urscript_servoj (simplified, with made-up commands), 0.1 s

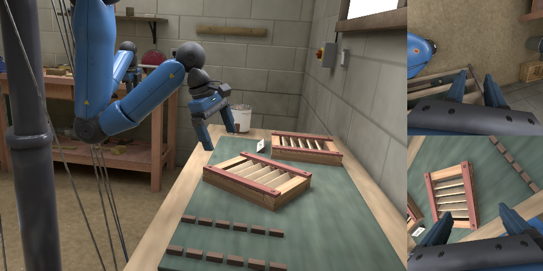R joints 27 -12 146 4 -111 -138, 353 -338 1129, 38 -12 -92, -86 -42 -30, 94. L joints 51 1 128 0 -113 -102, 314 502 1091, 16 20 -97, 76 60 25, 37. Torso joints 838. Base. Camera -47 -1074 1388, 41 86 -30, 91 -41 6
right: servoj([0.4696, -0.2162, 2.5567, 0.0678, -1.9375, -2.4164])
right: rq_move(1)
left: servoj([0.8859, 0.0101, 2.2274, -0.0020, -1.9805, -1.7849])
left: rq_move(154)
set_torso([0.838])
set_base([0.000, 0.000, 0.0000])

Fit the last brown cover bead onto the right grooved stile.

halt
